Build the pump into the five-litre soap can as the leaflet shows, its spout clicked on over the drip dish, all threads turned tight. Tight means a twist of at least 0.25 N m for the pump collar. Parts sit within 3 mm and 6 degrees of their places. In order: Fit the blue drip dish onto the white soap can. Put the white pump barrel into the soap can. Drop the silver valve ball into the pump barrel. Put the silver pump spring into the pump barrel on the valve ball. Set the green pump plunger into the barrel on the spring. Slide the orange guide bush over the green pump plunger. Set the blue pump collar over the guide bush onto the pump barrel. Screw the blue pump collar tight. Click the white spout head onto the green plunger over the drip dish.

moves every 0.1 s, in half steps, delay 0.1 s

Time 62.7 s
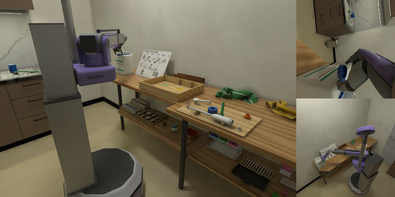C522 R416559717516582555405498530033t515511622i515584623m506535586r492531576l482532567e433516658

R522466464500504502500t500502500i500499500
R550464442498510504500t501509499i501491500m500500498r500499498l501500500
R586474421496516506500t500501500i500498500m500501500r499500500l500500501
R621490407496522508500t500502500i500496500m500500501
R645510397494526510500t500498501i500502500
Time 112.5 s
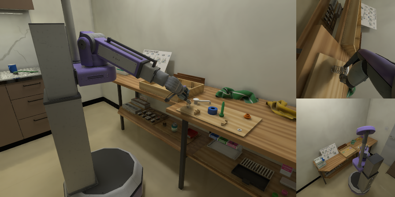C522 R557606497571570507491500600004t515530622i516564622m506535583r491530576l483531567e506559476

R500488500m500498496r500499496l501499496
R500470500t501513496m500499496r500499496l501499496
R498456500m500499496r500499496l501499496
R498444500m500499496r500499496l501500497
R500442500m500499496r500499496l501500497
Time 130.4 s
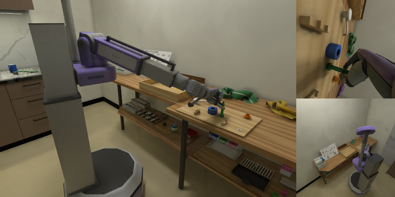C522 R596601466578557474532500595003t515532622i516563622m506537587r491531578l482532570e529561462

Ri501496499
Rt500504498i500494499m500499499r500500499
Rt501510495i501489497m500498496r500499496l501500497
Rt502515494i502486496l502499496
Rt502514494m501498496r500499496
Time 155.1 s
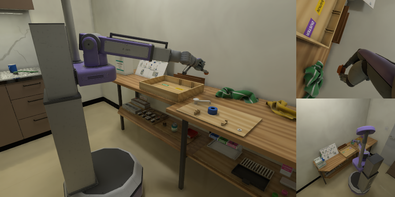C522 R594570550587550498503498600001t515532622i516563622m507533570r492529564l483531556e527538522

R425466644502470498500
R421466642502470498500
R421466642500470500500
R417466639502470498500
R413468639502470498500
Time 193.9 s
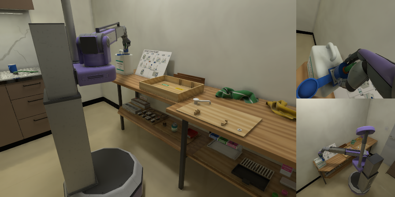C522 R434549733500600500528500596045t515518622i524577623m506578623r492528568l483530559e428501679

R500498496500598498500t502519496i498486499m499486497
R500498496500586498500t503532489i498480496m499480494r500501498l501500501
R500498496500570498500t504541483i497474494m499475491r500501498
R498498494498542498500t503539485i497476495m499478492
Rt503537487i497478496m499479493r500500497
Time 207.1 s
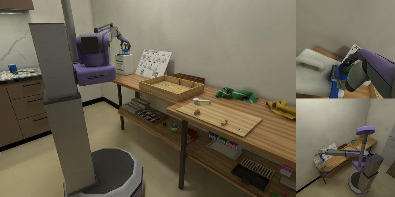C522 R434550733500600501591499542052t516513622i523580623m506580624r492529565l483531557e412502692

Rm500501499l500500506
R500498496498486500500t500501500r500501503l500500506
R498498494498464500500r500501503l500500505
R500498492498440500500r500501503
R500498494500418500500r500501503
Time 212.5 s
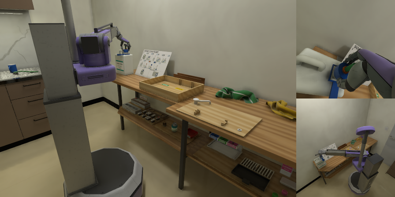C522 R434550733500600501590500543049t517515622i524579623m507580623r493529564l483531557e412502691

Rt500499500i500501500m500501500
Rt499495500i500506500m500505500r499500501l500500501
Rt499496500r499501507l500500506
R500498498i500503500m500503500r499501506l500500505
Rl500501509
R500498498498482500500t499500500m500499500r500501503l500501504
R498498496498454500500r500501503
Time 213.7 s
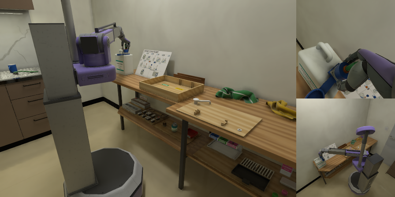C522 R434550732501600499544501590057t515511622i524584623m507583623r492531576l482532567e424502681

R504496500502374502500l500500503
R502496500502386502500l500500501
R502496500500404502500i500502500m500499500l500500501
R500496498500436502500t500504500i500499500m500496500
R500496498500468502500t500505500i500495500m500494500
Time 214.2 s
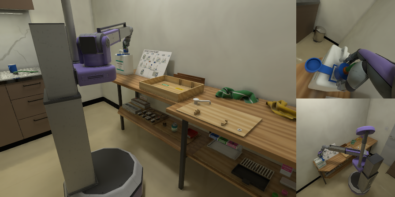C522 R434550733501600500450501586057t515512622i524584623m507583623r492531578l482532570e446502685

Ri500491500m500494500
Rt500501500i500492500m500495500
Rt501511498i499499500m499494498r500499498l501500499
R500498496t502529492i498493499m499485495r500499496l501499497
Rt504542484i498484498m499478492l502499496
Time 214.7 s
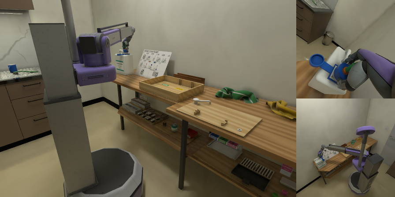C522 R434550733500600500438500579047t515515622i524577623m507577623r492531578l482532570e449502688

Ri499482497r500499496l502499496
R500498498500518500500t505543482i498478496m499473491r500499496l502500496
R498498498500546500500r500499496l501499496
R498498498500580500500t503537486i498482497m500477493r500499496l501499496
R500498498500604500500t502530491i499488498m501481495r500499496l501499496
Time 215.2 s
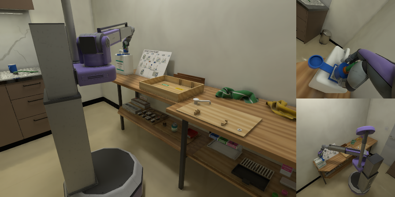C522 R434550732500600500449500586043t516518622i523576623m504577623r492530572l483531564e447502686

R500500496500620500500t501522494i500492499m501485496r500499496
R498500496502624498500t500516496i499495499m501488497r500499496l500500498
R498500496502624498500t500511498i499496500m501489498r500499496
R500498496500626498500t500510498i499495500r500500496l500501499
R500498496500612498500t501518496i499490499m500483496
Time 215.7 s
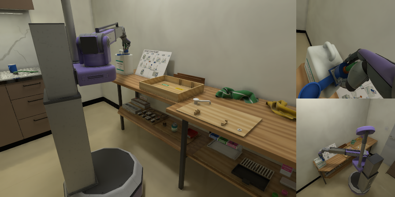C522 R434550732499600500542501591045t514518622i524579623m506579623r492528567l483530559e425502680

R500498496500594498500t502531490i498482498m499476493
R500498496500564498500t504541483i497477496m499471490r499501498
R500498496498532498500
R500498494t504539484i497479496m499473490r499501498l501501500
Rt503536487i498481497m498476492
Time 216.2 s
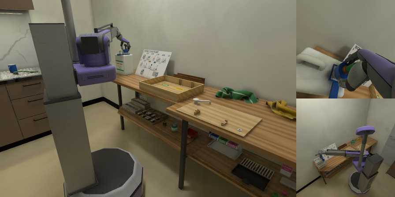C522 R434550733500600501590500544044t515519622i524577623m507578624r492529565l483530558e412502691

Rt502529491i498486498m498479494r500500498
Rt500521495i498491499m499484496r500500498
Rt499514497i498494500m500487497l501500500
Rt499510498i499496500m500489498
R500498498500500500500t499510498i499494499
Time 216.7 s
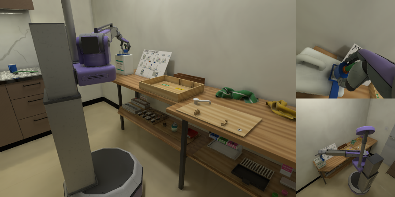C522 R434550733500600500590500543045t516519622i524578623m506578624r492529564l483531557e411502691

hold
Rm500488497l500500501
Rt499511498i499495500
R500498498
hold
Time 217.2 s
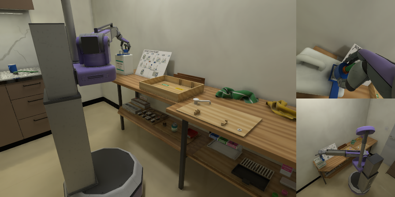C522 R434550733500600500590500543045t515517622i524578623m506578624r492529564l483531557e411502692

hold
hold
Rt498510498m500490498
Rt499505499i500498500m500496499r500500499
Rt501500500i500501500m500501500r499500500l499500500
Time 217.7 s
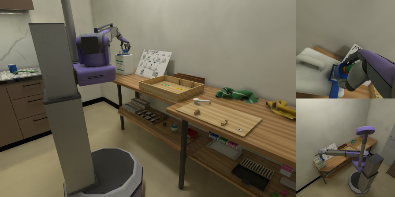C522 R434550733500600500590500543045t515517622i524578623m506578624r492529564l483531557e411502692

Rt500499500r499500500l499500500
Ri500501500r501500500l501500500
Rt500499500i500501500m500501500r501500500l501500500
Rt500498500i500502500m500502500
Rt500495500i500505500m500506500r499500502l500500502
Rt500496500i500504500m500504499r499499505l500500505
Ri500502500r499501509l500500509
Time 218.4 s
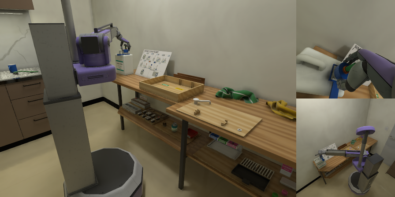C522 R434551733500600500590500543055t515513622i524583623m506584624r492529566l482531557e411502692

hold
R500498496500482500500m500499500r500502506l500501507
R500498494500454500500l500501506
R500498494500422500500r500501503l500501505
R500498496500398502500
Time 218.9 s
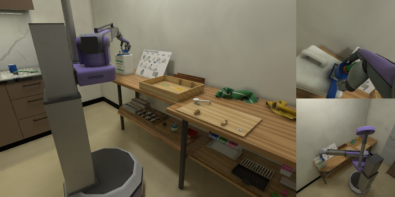C522 R434551732500600500580500560057t515511622i524584623m506584623r492531576l482531568e413502689

R500496496500384502500
R504496498502382500500l500501501
R504496498502392500500
R502496500502410502500t500501500m500499500
R500496498502442502500t500504500i500496500m500496500
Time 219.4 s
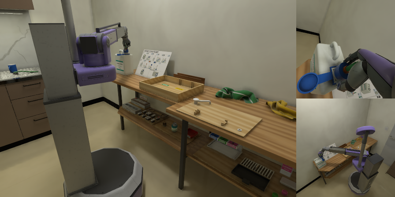C522 R434551732501600499500501600057t515511622i524584623m506584623r492531578l482532570e433502679

Rt500508500i500493500m500495500
Rt500509500i500491500m500495500
R500498498500500502500t500502500i500496500m500495500
Rt500499500m500498500
Rt501517496i499490499m500490498r500499497l501500498
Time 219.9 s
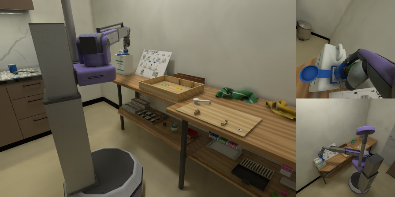C522 R434550733500600500482500598047t515516622i524578623m506579623r492531578l482532570e439502680

Rt503534489i498482497m500482495r500499496l501499496
Rt504541483i497478495m499477492r500499496l502499496
R500498498500508500500r500499496l502500496
R500498498500518500500t504542482i497475495m499475492r500499496l502500496
R502498498500526500500r500499496l501499496
R502498498500530500500t504541483r500499496l501499496
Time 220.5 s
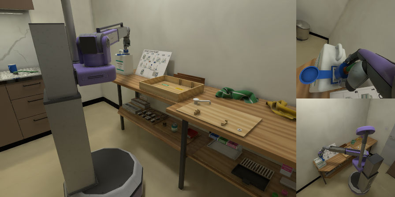C522 R434551732500600500487500599043t516519622i523576623m505578623r492530573l483532564e438502680

R502498498500530500500t503537486i498478496m500478493r500499496l500499496
R500498496500530500500t502529490i499483497m501482495r500499496
R502498496500530500500t502521494i499487498m501486497r500499496l500500498
R502498496500530500500t502515497i498491499m500489498r500500496l500501498
R502498496500530498500t503511498i498493499m499491498
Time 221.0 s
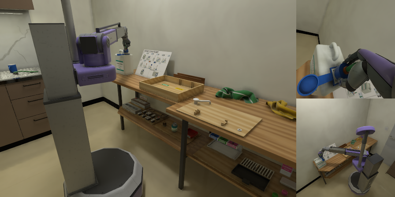C522 R434550733500600500512500599044t514518622i525576623m507578623r492528567l483530558e432502679

R500498496500530498500r500500497
R502498496500530500500t505517496i498490499m499488497r500501498
R502498496500530500500t507529492i497484498m499482495l501500502
R502498496500530500500t509541483i496477495m499475491
R502498496500532500500t510542482i496476494m499474491l501500501
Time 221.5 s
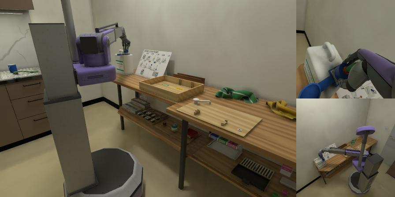C522 R434551733500600501536500593044t512518622i525575623m506578623r492529565l483531557e426502680

R502496496498526500500t511540484i496477495m499475492
R504496496498520500500t513538485i496479495m499476492r499500498
R504496494498514500500t514533488i495481496m499479493
R500498496500496500500t515531490i495483497m500481494
Rt516531490r500500498
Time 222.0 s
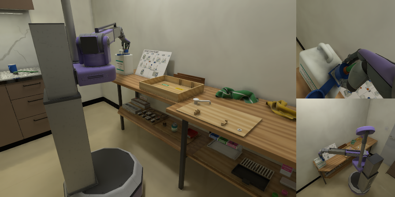C522 R434551733500600500551500586042t509519621i526574623m506578623r492529565l483531557e422502681

hold
R500498498t514531489m499480494
hold
Rt515523493i496486498m499485496l500500499
Rt512516496i496490498m499488497
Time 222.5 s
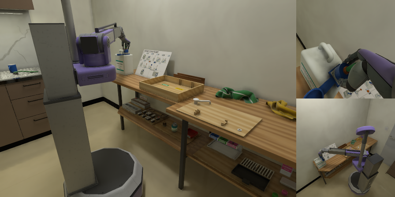C522 R434551733500600500547500588043t511519622i525575623m506578623r492529564l483531557e423502681

Rt507509499i498494500m500493499r500500499l501500500
Rt500501500i500499500m500499500r500500501l500500501
Rt495500500i501501500m501500500
Rt496500500m500501500l500500501
Rt497500500i500501500
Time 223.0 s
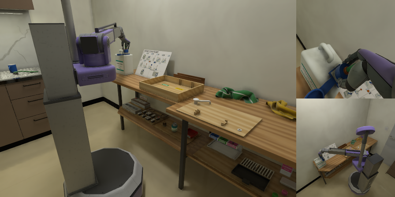C522 R433550733500600500548500588046t514517622i526576623m506580624r492529565l483531556e423502681

Rt498499500i500501500m500501500
Rt499496499i500505500m500504500
Rt501492499i498508499m500508499r499501506l500500502
Rt502493500i498508500l500500508
Rt503497501i498504500m500503500l500501510
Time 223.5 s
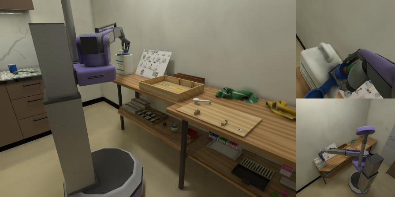C522 R434551733500600500549500587056t512513621i525582623m506585623r492529566l483531557e423502681

R500494498i499500500m500499500r500501503l500500507
R500488498m500497500r500501503l500500505
R502476498500496500500r500501503l500500504
R502462498500488500500r500501503
R502450498500476500500r500501503l500501502
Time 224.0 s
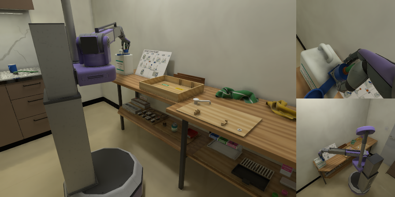C522 R434549733500600500548500588061t515509622i524585623m506586623r492531575l482531567e423501681

R502444498502462500500l500501502
R502444498502452500500l500501502
R504444498500446500500
R504448498500448500500
R504452498500452500500
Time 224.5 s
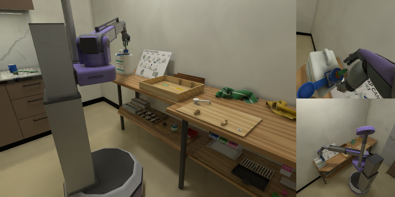C522 R434536733500600500517500598060t515510622i523585623m506586623r492532578l482532570e431490680

R502462496500464500500
R502476496500478500500
R500488498500490502500
hold
hold
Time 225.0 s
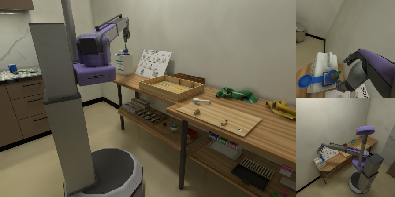C522 R435529733500600500490500599060t515510622i523585623m506586623r492532578l482532570e438483680

R500498496500500500500
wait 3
R508496490500504500500t500503500i500496500m500497500
R518494480498508502500t500505500i500494500m500495500
R536496460496518506500m500495500
R550500440494526508500m500496500
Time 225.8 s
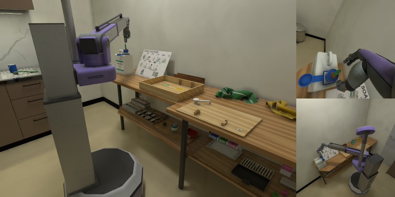C522 R436528731499600500492500600055t515512622i523581623m506583623r492532578l482532570e439483679

R561512416492536510500t500502500
R569522398490540512500
R573534386488544514500t500503499i500497500m500497500
R575542382486548514500t501516496i499490499m500490498r500499497l501500498
R573544380486550514500t500501500i501500500m501500500r500499500l500501501
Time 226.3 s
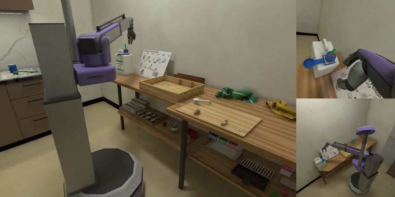C522 R451532710489599495521507597047t515516622i523578623m506579623r492532578l482532570e448486661

R577542380486552512500i500503500m500503500
R579538378488552512500m500505501r500500501
R579536380488554512500t500496500i500502500
R579536380488556512500
R581536380488556510500t500499500
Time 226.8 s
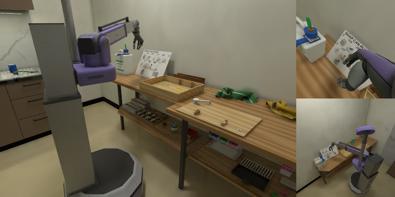C522 R468543681474596494559521578046t515517622i523578623m506578623r492531578l481533571e459494637

R581536380488556508500
R581536378488558508500
R581534376490562508500
R579534378490562508500
R579536378490562506500
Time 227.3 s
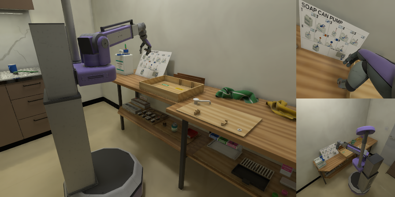C522 R488552652464593502586533539047t515516622i524578623m506579623r492531578l481533571e471500615

R577536378490562506500
R577534376490564506500
R575534376488564506500
R577534376488564504500
R575534376488564502500
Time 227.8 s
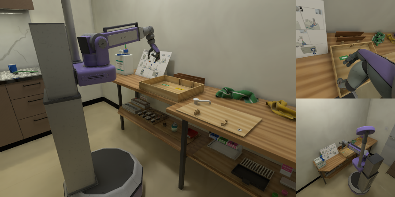C522 R506561622462591515591540487047t515516622i524578623m506579623r492531578l481533571e483507595

R575534374488566502500
R573534376488566502500
R573534374486568502500
R573536376486566502500
R571534378486566500500
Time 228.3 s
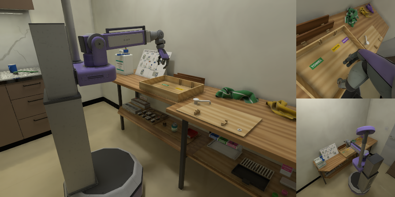C522 R524569592471592526567539437047t515516622i524578623m506579623r492531578l481533571e497513578

R571534378484566500500
R569534376484564498500
R569534378482564498500
R569534378482564498500
R571536378482564498500
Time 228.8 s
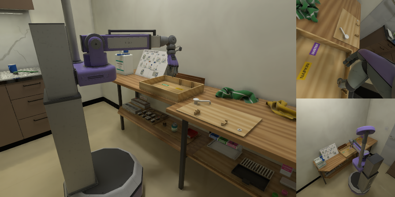C522 R541578561486595528523530407047t515516622i524578623m506579623r492531578l481533571e516521562

R569540380480560498500
R569542382478560498500
R567550386478558498500
R565556390478554500500
R561562398478548500500
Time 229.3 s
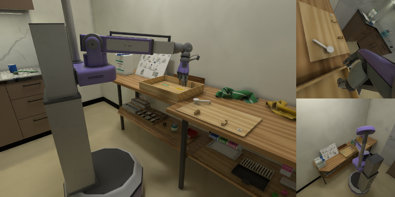C522 R558588532499599516472515405047t515516622i524578623m506579623r492531578l481533571e539532546

R551558412480542502500
R540546432484532502500
R528532452488522502500
R516518474494512500500
hold
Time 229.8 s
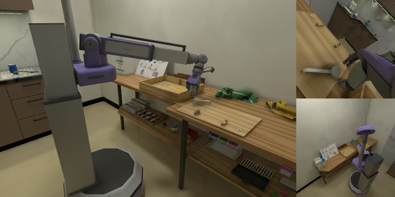C522 R570601511500600502443501418047t515516622i524578623m506579623r492531578l481533571e559546533

R500500498
hold
hold
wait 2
R498500502
hold
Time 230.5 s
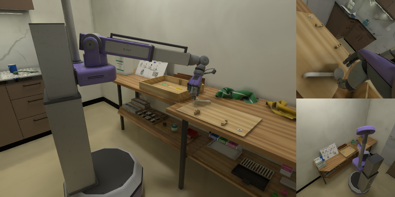C522 R571602510500600501441500419047t515516622i524578623m506579623r492531578l481533571e560547532

hold
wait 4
R502504500498500500500
R504510500
R506524502
R506534502
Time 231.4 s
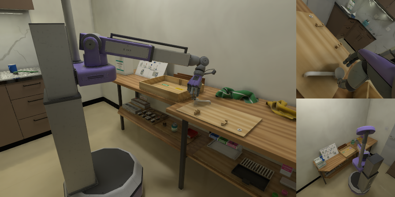C522 R571604510500600500441500419047t515516622i524578623m506579623r492531578l481533571e560548532

R504536502500498498500
R502530500t500502500i500498500m500498500
R498516498t500505500i500495500m500495500
R498506498500500500500m500495500
Rt500504500i500496500m500495500
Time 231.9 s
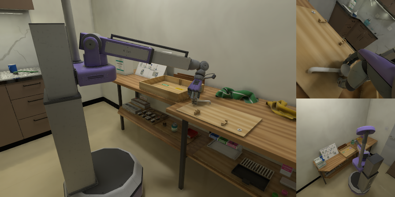C522 R572611510500600500442500419043t515518622i524576623m506576623r492531578l481533571e561555533

Rt500505500i500495500m500495500
R500498500t500508500i500493500m500492500
Rt500510500i500491500m500495500
Rt500504500i500496500m500495500
Ri500499500m500499500
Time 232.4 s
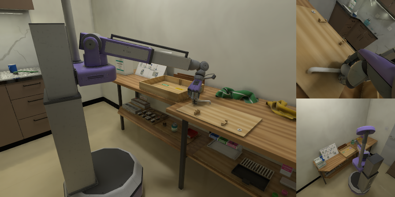C522 R572611510500600500442500419024t515528622i524567623m506567623r492531578l481533571e561555533

Rt501507497i499497499m500497498r500500498l501499499
Rt502514495i499494498m500494497r500499496l501499496
Rt502517494i499491498m500492497r500499496l502499496
Ri499490498r500499496l502499496
R498494500t501512497i499492499m500496499r500499496l502500496
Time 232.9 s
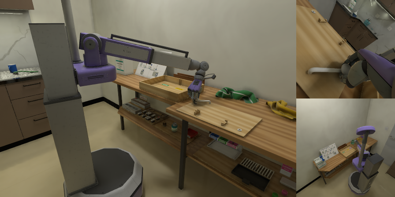C522 R572611510500600500442500419019t515531621i524566622m506563621r492531575l482532567e561555533

R498486500t501509497i499494499m500497499r500499496l501499496
R498470498r500499496l501499496
R500454498t502510497r500499496l501499496
R500442498r500499496
R498442500m500498499r500499496l500500498
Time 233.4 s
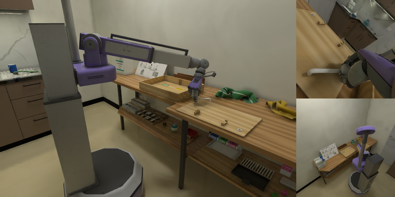C522 R572606510500600500442500419019t515530621i524566623m506562622r492529570l484530561e561550533

R498456500r500499496l500501498
R498478500
hold
R500496500r500500497l500500499
hold
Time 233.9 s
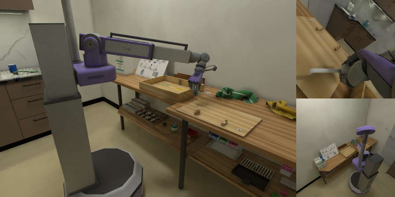C522 R572598510500600500442500419019t515530621i524566623m506562621r492528566l483531557e561543533

hold
hold
R494494506502496500500
R486488518504492500500
R474474540510482500500
R462462560514472500500
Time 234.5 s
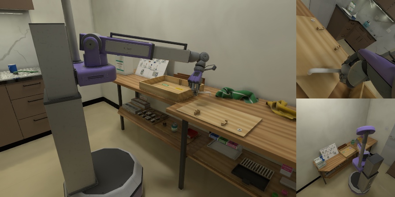C522 R571597512500600501444501417019t515530621i524566623m506562621r492528564l483531556e559542534

R449450582518460500500
R441446598520452500500t502512496i499493498m499496499r499501499
R435446608522446500500t503514496i499492498
R433448614524442502500t503516495i498491498m500495498r500501498
R431452616522440502500
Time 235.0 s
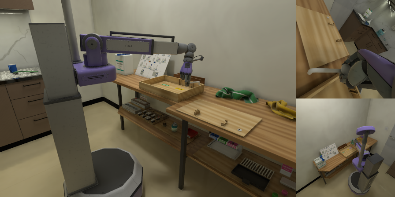C522 R560585533498599515475514404019t515530621i524565622m506562622r492528564l483531556e540529548

R433454618522438502500t502515495
R433456618520438502500i499491498
R433458618518438502500
R431458620518436502500
R429458622518434500500
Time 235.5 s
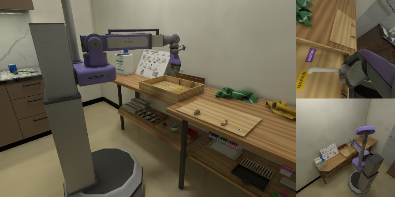C522 R543574563485595526525530408018t516530621i524566623m506562621r492529564l483531556e517518564

R431458622518434500500
R431458620516434500500
R431458620516434498500
R427458622514432498500
R427458622514434498500
